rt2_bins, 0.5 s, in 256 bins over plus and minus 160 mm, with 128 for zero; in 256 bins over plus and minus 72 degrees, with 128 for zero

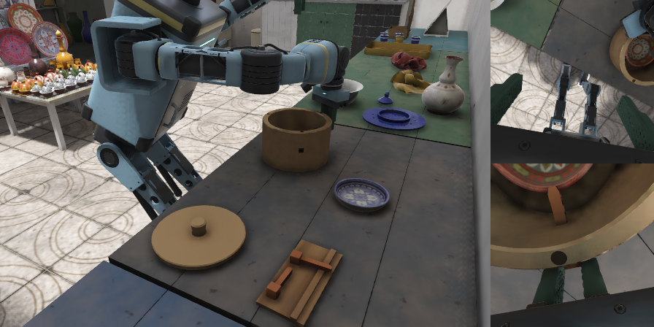R 565 -26 78, 1 -1 -100, -71 71 -1, 19. L 443 129 402, 0 0 -100, 0 -100 0, 110. Base. Camera 564 -1104 514, -21 85 -48, 97 23 -1

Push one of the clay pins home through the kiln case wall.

0 123 123 128 128 129 128 254 128 128 128 128 128 128 0 128 128 128
